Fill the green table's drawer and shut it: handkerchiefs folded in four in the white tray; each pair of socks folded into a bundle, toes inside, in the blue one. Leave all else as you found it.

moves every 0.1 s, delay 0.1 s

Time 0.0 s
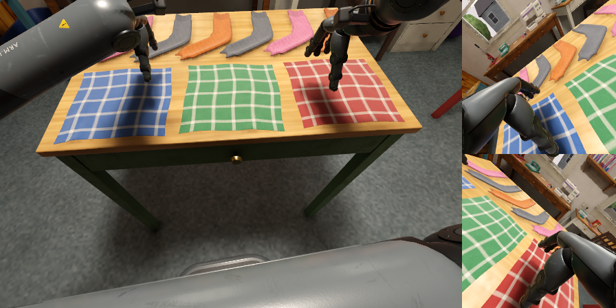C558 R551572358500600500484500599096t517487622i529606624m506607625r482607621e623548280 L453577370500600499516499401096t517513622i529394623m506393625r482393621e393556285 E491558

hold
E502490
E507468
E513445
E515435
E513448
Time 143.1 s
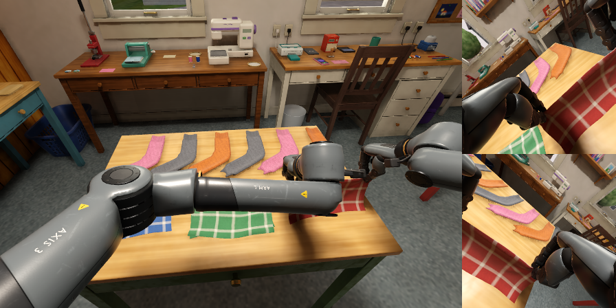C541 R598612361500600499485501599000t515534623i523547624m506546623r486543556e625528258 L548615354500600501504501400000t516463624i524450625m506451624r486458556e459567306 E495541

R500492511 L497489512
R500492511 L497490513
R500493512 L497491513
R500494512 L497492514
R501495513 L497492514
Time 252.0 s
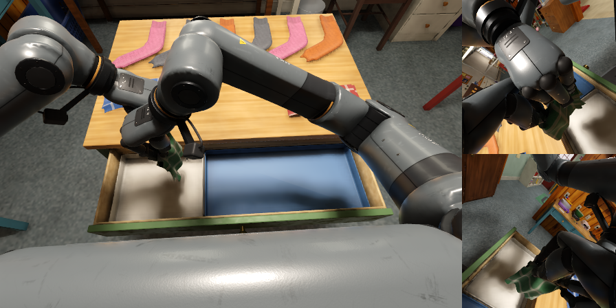C563 R461598302500600507400500494000t516537625i524551625m506551626r486542556e564587309 L459599322500600508400501494000t515463624i523455623m506451624r486457556e377567254 E497563

R475510484500500500500e470520486 L476509486499501501500
R476510487e474514489 L477509489
R477509490e477509491 L478509492
R478509493e480505494 L478510495
R478510495 L479510497
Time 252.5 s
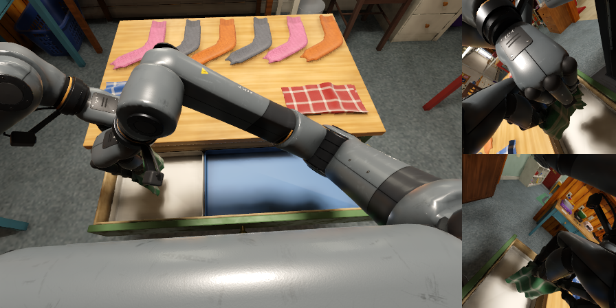C563 R449602296500600507400500494000t516537625i524551625m506551626r486542556e552594304 L448604316500600507400500494000t515463624i523455623m506451624r486457556e376564242 E497563

R479511497 L480511498
R480512498 L480511499
R481513498 L481512499
R481513498 L482513499
R482513498 L483513499
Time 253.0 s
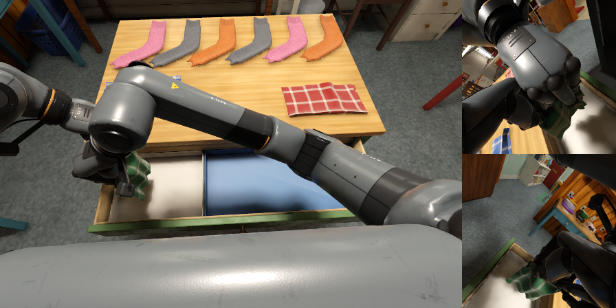C563 R437609294500600507400500494000t516537625i524551625m506551626r486542556e542594302 L436611315500600507400500494000t515463624i523455623m506451624r486457556e376565233 E497563

R483513499 L484513500
R485513500e491496501 L485512500
R486512500e493492504 L486512501
R487511500e493493504 L487511501500500500500
R488510500e493495502 L488510501
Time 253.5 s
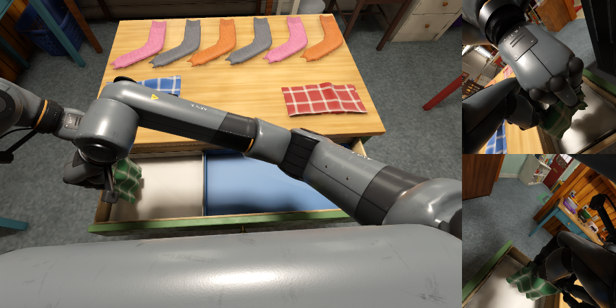C563 R429616294500600507400500494000t516537625i524551625m506551626r486542556e538592302 L429617315500600507400500494000t515463624i523455623m506451624r486457556e377567230 E497563

R493506500 L493506500
hold
R500500500
hold
hold
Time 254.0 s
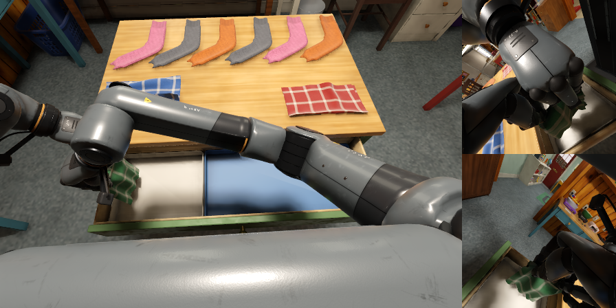C563 R426618294500600507400500494000t516537625i524551625m506551626r486542556e536591302 L426619315500600507400500494000t515463624i523455623m506451624r486457556e377567229 E497563

hold
hold
hold
hold
hold
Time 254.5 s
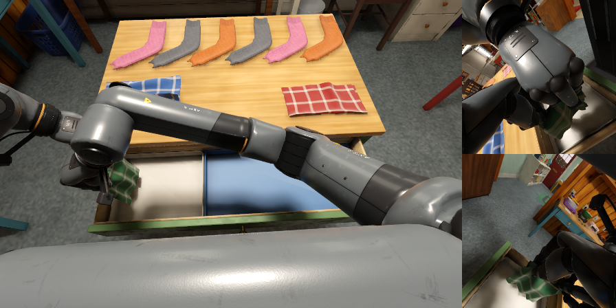C563 R426618294500600507400500494000t516537625i524551625m506551626r486542556e536591302 L426619315500600507400500494000t515463624i523455623m506451624r486457556e377567229 E497563

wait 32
R501505500 L500505501
R501510500 L500510501
R501513500 L500512500
R501513500 L501513500
R501513499 L501514500
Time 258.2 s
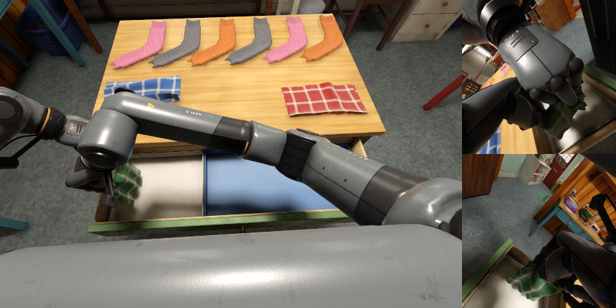C563 R427623294500600507400500494000t516537625i524551625m506551626r486542556e537593301 L426624315500600507400500494000t515463624i523455623m506451624r486457556e378569229 E497563

R502513500 L502513501
R503512500 L503511501501500501500
R505510500500500502500 L505510500
R510509500500500503500 L509509500500500502500
R515509501500500503500 L514508501500500503500
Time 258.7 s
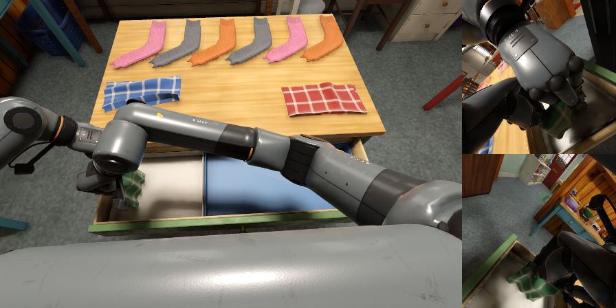C563 R429629295497600507400498494000t516537625i524551625m506551626r486542556e541596300 L429630315498600507400498494000t515463624i523455623m506451624r486457556e378571231 E497563

R518508501500500503500e523505500 L519507501500500504500
R521507501500500503500 L521507501500500503500
R522507501500500503500 L522507501500500503500
R522509501500500503500 L521508501500499503500
R521510501500500503500e525512488 L520509501500499503500
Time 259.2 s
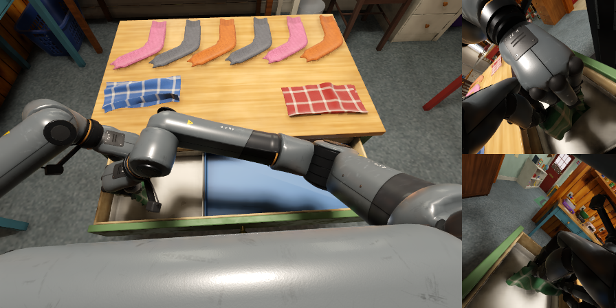C563 R440633295491599507401492494000t516537625i524551625m506551626r486542556e555599298 L439634316491599506401492494000t515463624i523455623m506451624r486457556e379574236 E497563

R520510501500500503500e523516480 L519510501501500503500
R519511501499500503500e522516477 L518510501501500503500
R518511501499500503500e522511482 L517510501500500504500
R518512501500500503500e522506488 L518511501500500503500
R518512502500500503500e523502490 L517512502500500503500
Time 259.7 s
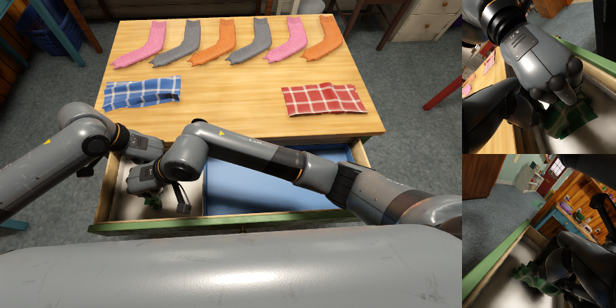C563 R449638296486599506401486494000t516537625i524551625m506551626r486542556e565605290 L448639316486599506401486494000t515463624i523455623m506451624r486457556e381579241 E497563

R517512501500500503500e522501491 L516512501500500503500
R516512500500501503500e521501491 L516511501500500503500
R515512500500501503500 L515511501500500503500
R515512501500500504500 L514511501500500504500
R514512501500500504500 L513512500500500504500
